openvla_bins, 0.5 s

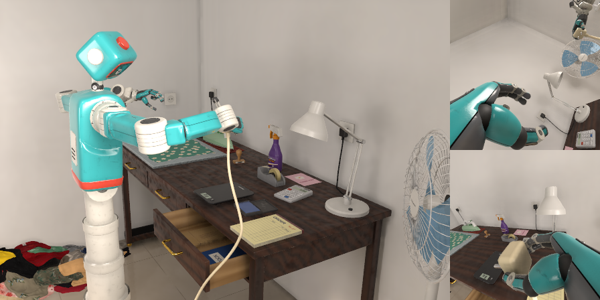R 8 -72 1292, -42 24 88, 88 -14 46, 31, tips 11 10 82, 16 51 83, 4 51 83, -6 28 37, -14 27 34. L -257 -175 1603, 75 66 8, -62 66 42, 37, tips 10 -8 82, 15 -54 83, 4 -54 83, -6 -27 44, -14 -26 39. Camera 832, 0 -96 -28

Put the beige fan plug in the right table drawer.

128 128 128 128 125 128 64 128 128 128 128 128 128 128 128 128 128 128 128 128 128 128 85 131 207 112 79 118 149 128 128 128 128 128 128 128 128 128 128 128 128 128 128 128
